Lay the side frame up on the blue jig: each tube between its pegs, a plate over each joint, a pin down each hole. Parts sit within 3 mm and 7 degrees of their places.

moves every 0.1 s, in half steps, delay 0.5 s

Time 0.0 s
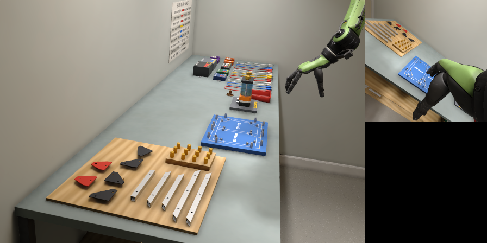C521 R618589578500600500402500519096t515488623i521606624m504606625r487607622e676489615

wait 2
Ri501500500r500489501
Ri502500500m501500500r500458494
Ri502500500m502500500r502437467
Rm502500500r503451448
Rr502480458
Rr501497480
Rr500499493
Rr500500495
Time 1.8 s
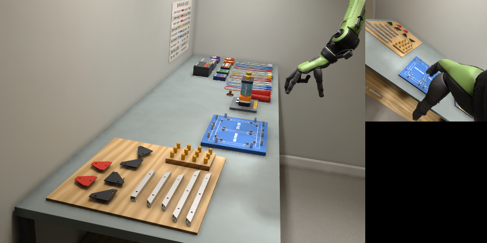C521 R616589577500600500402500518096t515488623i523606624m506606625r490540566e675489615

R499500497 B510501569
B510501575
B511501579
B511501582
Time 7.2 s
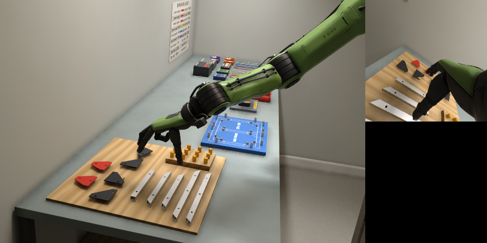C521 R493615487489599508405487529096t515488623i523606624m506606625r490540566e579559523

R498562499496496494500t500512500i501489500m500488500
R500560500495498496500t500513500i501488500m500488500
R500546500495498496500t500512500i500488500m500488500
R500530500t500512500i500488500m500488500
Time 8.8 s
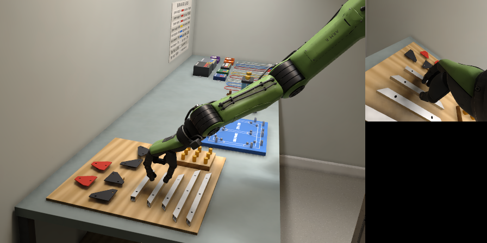C521 R493633487495600502404494527022t515528625i524564626m506565626r490540566e580563515

R499528497497500497500
R501526498
R500518500499500497500
R500512500
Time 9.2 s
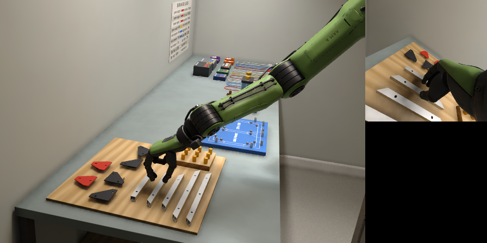C521 R493633487495600502404494527019t515530625i524564625m506564625r490540566e580563515

hold
hold
Rt500505500i500497500m500495500
Rt500506500i500496500
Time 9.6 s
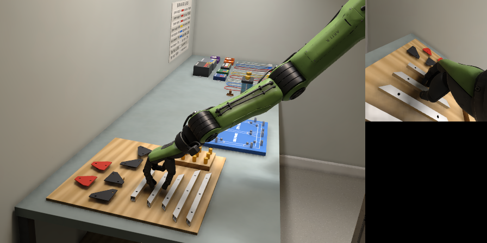C521 R493639486497600501404497527019t515529625i523564625m506564625r490540566e580563512

Rt500506500m500494500
Rt500501499i500496500m500499499
Ri500496500
Rt500507498i500499499m500496498
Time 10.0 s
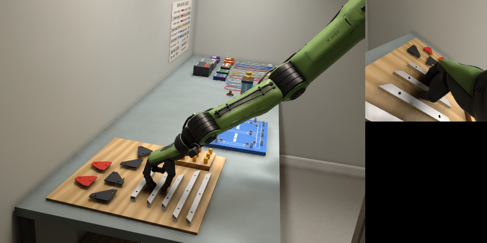C521 R493640487497600500404497527019t515530625i523564625m506563626r490540566e579563510

Rt501516496i499497499m500493498r500500498
Rt502523492i499493497m500490496r500500497
Rt502523492i498490497m499488495r500500497
Ri498490496r500500497
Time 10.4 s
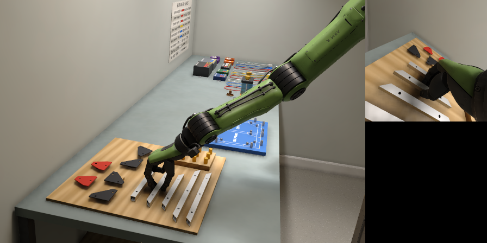C521 R493640486497600500404497527013t515532625i524560625m506560626r490540566e579563510

Ri498490496r500500497
R500490500r500500497
R500478500501500503500r500501497
R502466501502500505500
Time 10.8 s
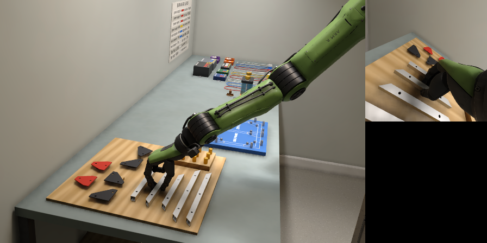C521 R493640487497600500404497527010t515535624i524560625m507560626r490540564e579563510

R502458501502500505500r500501497
R503450499501500507500
R501450498501500507500
R501468498r500501499
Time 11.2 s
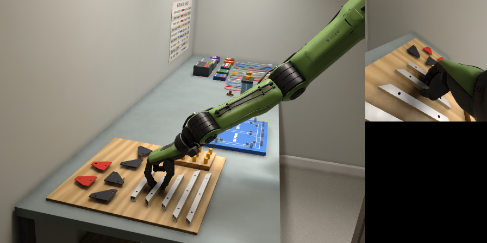C521 R492638487497600501404497527009t515535624i523560625m506559626r490541560e579563511

hold
hold
hold
B499500497
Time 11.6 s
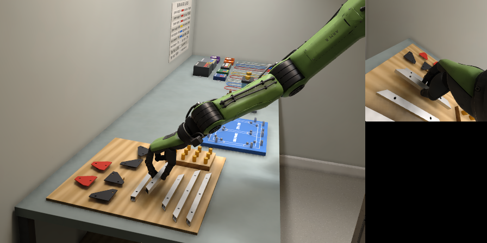C521 R493629487492600502404492527009t515535624i523560625m506559626r490542557e580562517

B498500486
B495500469
R503498503 B493500452
R502498505 B490501440
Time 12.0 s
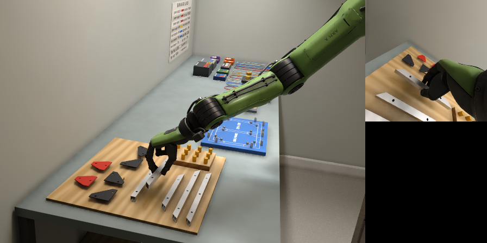C521 R493627487491600502404491527009t515535624i523560625m506559626r490543556e581561519

R502500505 B489501432
R503500503 B488501427
R502498501500500500500 B489501427
B489501431
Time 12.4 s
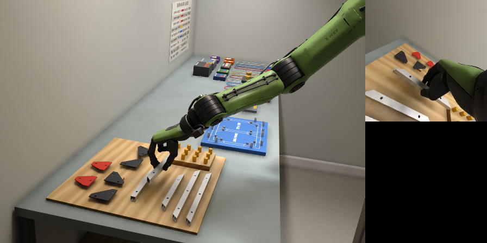C521 R494627497492600503406491533009t515535624i523560625m506559626r490543556e583561523

B490501439
B492501450
R499500497 B495500464
R498500495 B497500480
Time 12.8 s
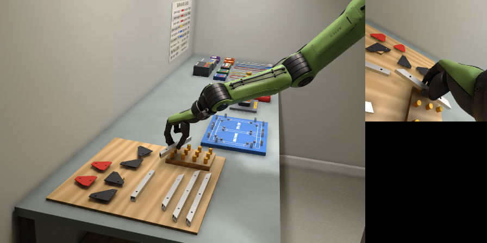C521 R505627536492600505414491551009t515535624i523560625m506559626r490543556e596561543

hold
R498498495
hold
R500498500t501521492
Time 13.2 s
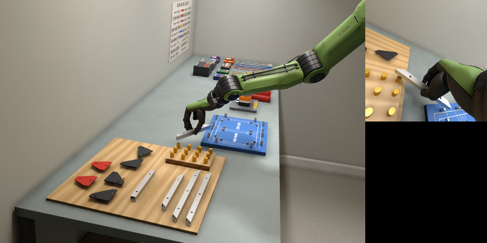C521 R520627566493600506424491564009t515535624i523560625m506559626r490543556e612561558

hold
hold
hold
R508498501498506499500
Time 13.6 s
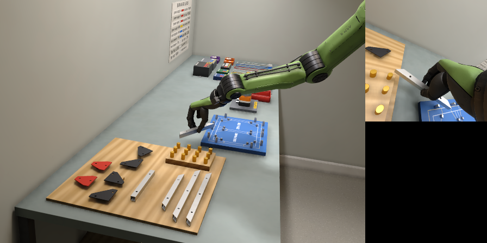C521 R522627569493600506425491566009t515535624i523560625m506559626r490543556e615561561

R516496504498514499500
R525496508497522497500
R531496509497528497500
R538496507497532497500
R540496508496534498500
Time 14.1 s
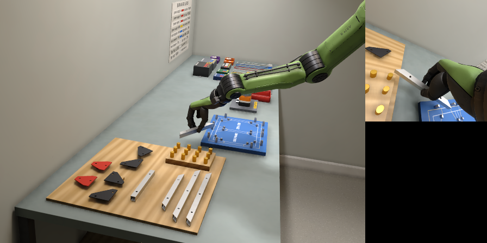C521 R522627569493600506425491566009t515535624i523560625m506559626r490543556e615561560

R543498507497536497500
R543498505499536497500
R542498502499536497500
R542498504501536498500
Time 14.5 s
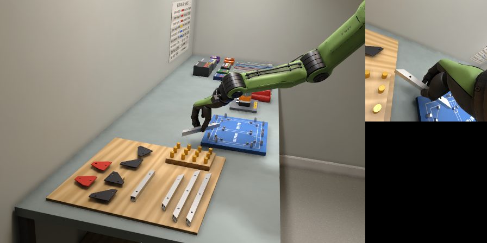C521 R526626570496600505435494576009t515535624i523560625m506559626r490543556e616561562

R542498502501536498500
R543498501501536498500
R542500498503536499500
R542502498503536499500
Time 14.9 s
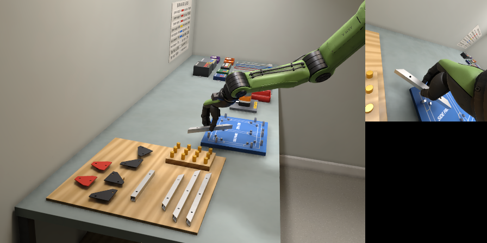C521 R535625572498600503457496590009t515535624i523560625m506559626r490543556e619562563

R544504499503536499500
R543508496504536500500
R538514496503530499500
R529518499503522499500
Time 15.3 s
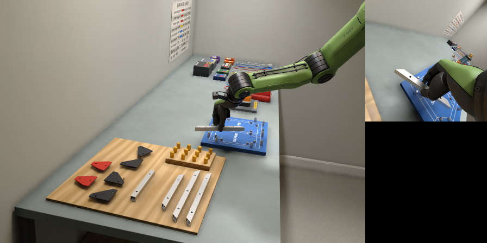C521 R544625572500600504481496598009t515535624i523560625m506559626r490543556e620562562

R520516500501512498500
R512512498501506498500
R506506500500504500500
R502502501500502500500
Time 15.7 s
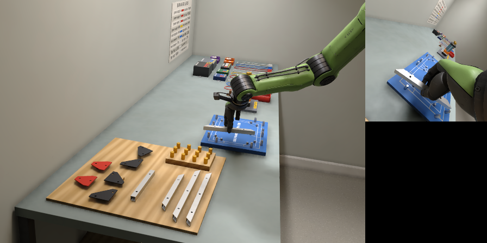C521 R553626572501600506507494600009t515535624i523560625m506559626r490543556e622564561

hold
hold
hold
hold
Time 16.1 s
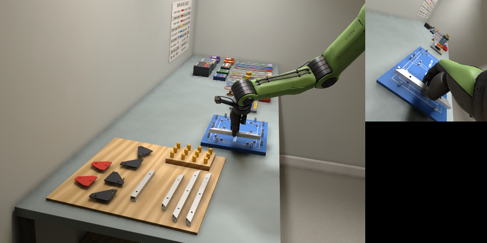C521 R558629572503600507518493598009t515535624i523560625m506559626r490543556e622565559

hold
R500502500
R499506502t500521492i499490496m500489495
R499512502498502499500
R500514500
R500512496497500501500
hold
R500502496
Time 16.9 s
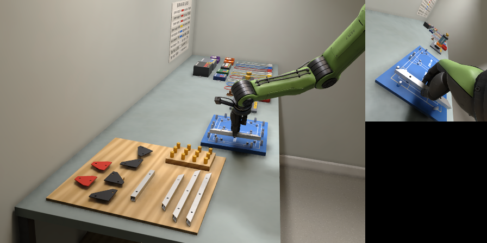C521 R558630572503600507519493598009t515535624i523560625m506559626r490543556e622565559

R500502496
R500506496
R499512497498500499500
R500516500
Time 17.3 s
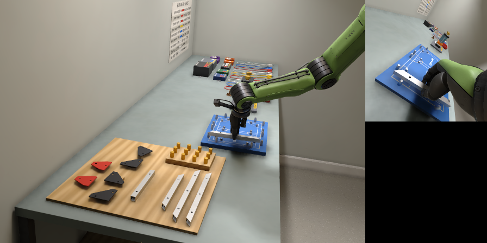C521 R558632572503600505520494598009t514535624i524559625m507559626r490543556e622566558

R500518500497500501500
R501516498
R500510500
R498504499
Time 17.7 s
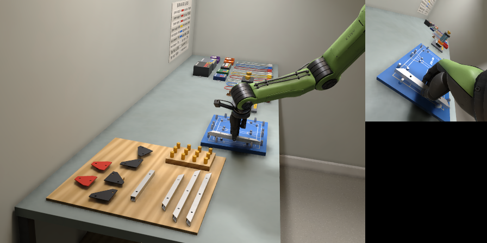C521 R558633571502600505520495598009t515535624i524560625m507559626r490543556e622566557

hold
R501500498t501520493m499488495
hold
hold
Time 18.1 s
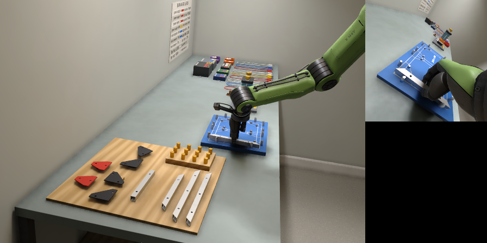C521 R558637572502600503520496598009t515535624i524560625m507559626r490543556e622567556

hold
R501500498
hold
Rt501515495i498492497m499491496
Rt500505499i499497499m500497499
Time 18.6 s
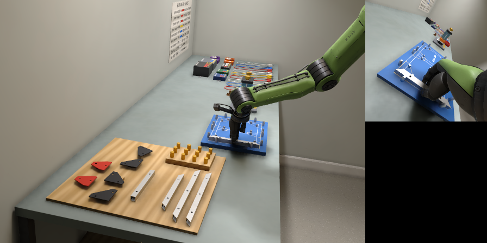C521 R558637572502600503520497598009t515535624i524560625m507559626r490543556e622567556

Rt500499500i500501500m500501500
Rt500498500i501502500m500502500
Rt500497500i500503500m500503500
Rt500497500i500503500m500503500
hold
Rt500498500i500499500r500499503
Rm500501499r500499505
R500490500i500499500m500500499r500499505
R500480500503500499500r500499505
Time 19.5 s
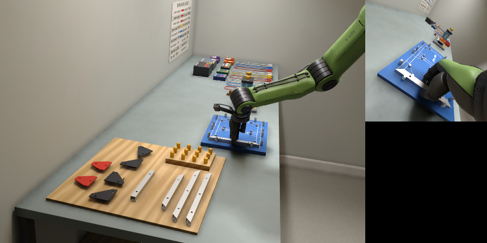C521 R558637571502600503520497598015t515533625i524563625m507562626r490543556e622567556

R500472500504500500500r500499505
R501468498504500500500
R501462498504500500500
R501462498505500498500r500500501
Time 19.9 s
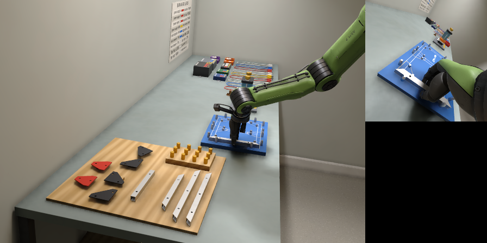C521 R558637571502600503520497598019t515530625i524564625m507565626r490542559e622567556

R500474500
hold
hold
hold
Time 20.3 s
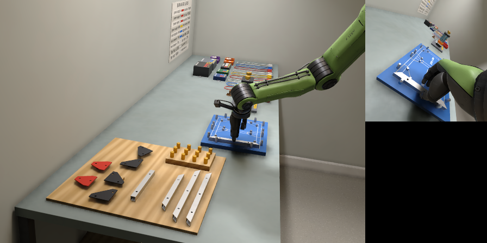C521 R558632571502600505520494598019t515530625i524564625m507565625r490540565e622566558

B500500503
B500500512
B500500527
R499498497 B500500541
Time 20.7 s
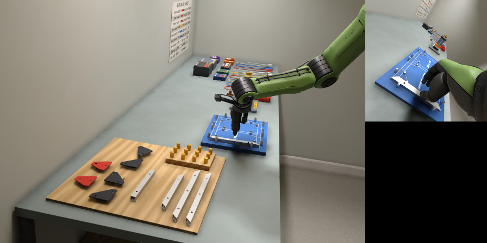C521 R558627571503600508520492598019t515530625i524564625m507565625r490540566e622565559

B500500553
B500500563
R499500497 B500500571
B500500576
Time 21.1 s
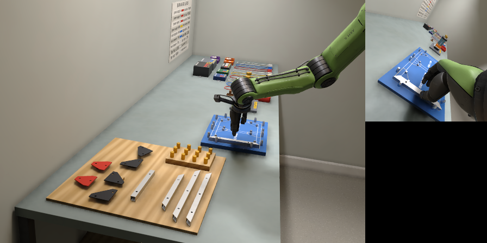C521 R556627569503600508518492598019t515530625i524564625m507565625r490540566e621565559

B500500578
R501498498500498500500 B500500578
B500500575
B500500569
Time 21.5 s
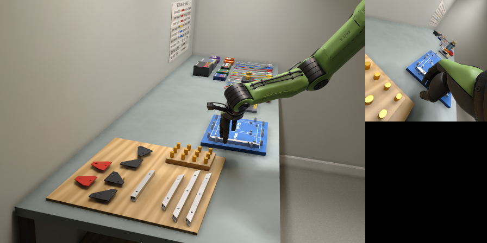C521 R544627548502600508502492600019t515530625i524564625m507565625r490540566e611565550

R501500503 B500500561
B500500551
B500500539
B500500525
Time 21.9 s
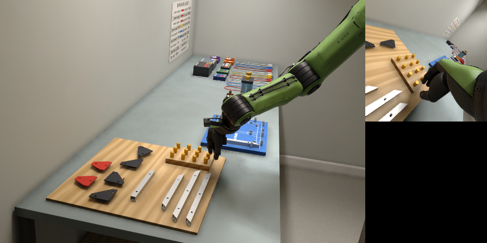C521 R533627516500600508479492597019t515530625i524564625m507565625r490540566e598565533

B500500511
R501502503499502502500
hold
R499500502500500500500
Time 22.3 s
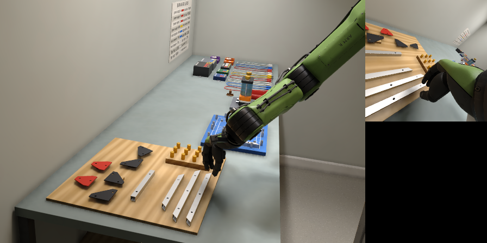C521 R530627491499600508463492592019t515530625i524564625m507565625r490540566e591565517

hold
hold
hold
R492498499501494498500
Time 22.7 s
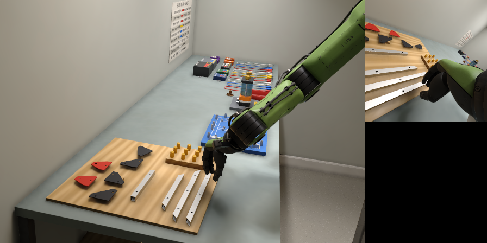C521 R530627486498600508461492592019t515530625i524564625m507565625r490540566e590565513

R483498499502486496500
R472496499502478494500
R466498499502474494500
R462498497502468494500
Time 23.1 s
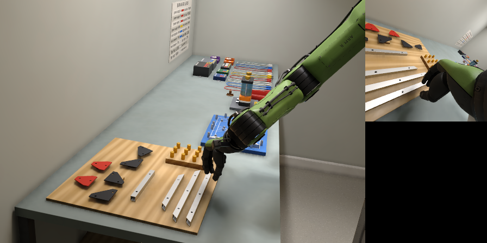C521 R530627487498600508460492591019t515530625i524564625m507565625r490540566e590565513

R460498496503466493500
R458498496503464493500
R458498496505466493500
R459500494505466493500
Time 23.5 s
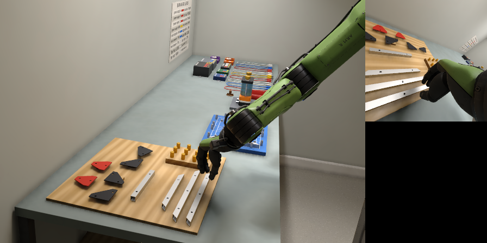C521 R526626487500600509450492586019t515530625i524564625m507565625r490540566e588564514

R460500492505464493500
R462500493504464495500
R464504494506464496500
R466512494504466495500
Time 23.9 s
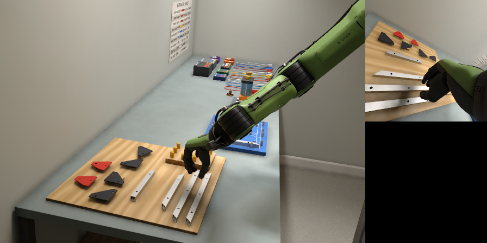C521 R518626486503599512430494571019t515530625i524564625m507565625r490540566e586562514

R467520495504466495500
R476524496504472495500
R486524498502480496500
R492516499501488498500
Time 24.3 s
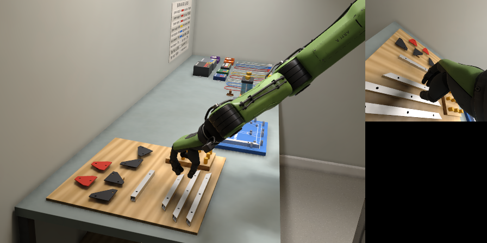C521 R510626485504599516414495551019t515530625i524564625m507565625r490540566e583560513

R496510500500492500500
hold
hold
hold
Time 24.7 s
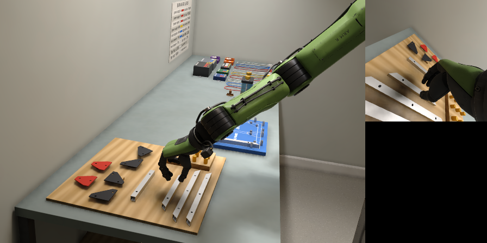C521 R503631484504598521405498531019t515530625i524564625m507565625r490540566e581560510

hold
hold
R500512500499500497500
R501524498498500495500
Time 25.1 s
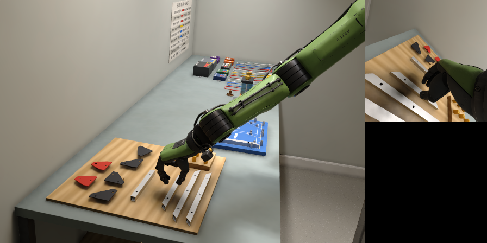C521 R502633484504598521404498526019t515530625i524564625m507565625r490540566e581560509

R501530498
R501526498497500497500
R502518501499500497500
R500510500
R500504500
hold
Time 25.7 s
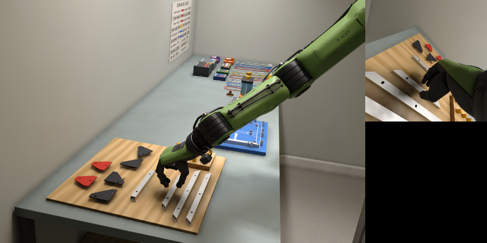C521 R503636484506598520404500527019t515530625i524564625m507565625r490540566e581560507

R500500500500500500500
Rt500506500i500496501m499495500
hold
Rt500506500i500495500m500495500
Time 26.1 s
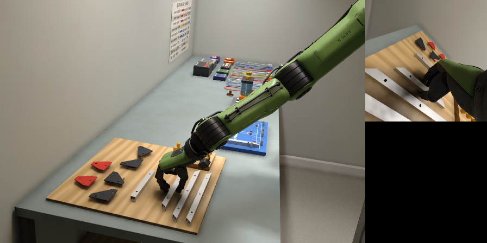C521 R503639484507598519404502526019t515530625i524564625m507565625r490540566e581561504

Rt500501500i500495500m500499500
Rt501509497i499494498m500496498r500500499
Rt502518494i498492497m499493497r500500497
Rt503524490i498489495m499490495
Rt503522491r500500497
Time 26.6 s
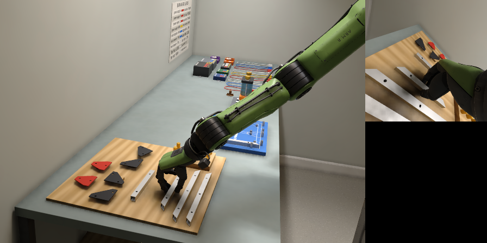C521 R502639484507598519404502526013t515533625i524561626m506561626r490540566e581561504

Rt503522492i498488496r500500497
Rm500489495
R501498498r500500497
R503492499
